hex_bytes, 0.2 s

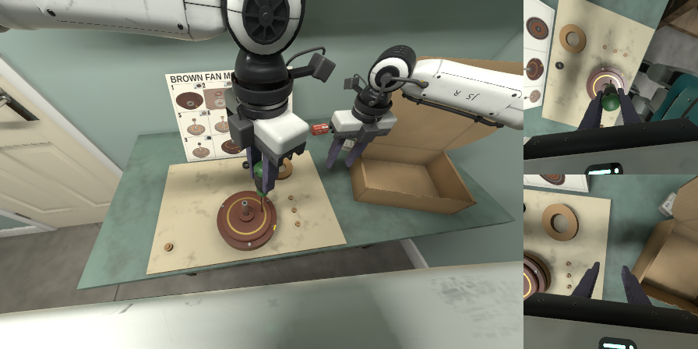R 231 401 336, 0 100 0, 100 0 10, 50. L 1 293 202, 0 100 0, 59 0 -81, 33. Base. Camera 530, 0 81 59, 100 0 0

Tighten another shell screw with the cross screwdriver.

8008008008008008009BE72887C7FA8138082D2D2D800800800
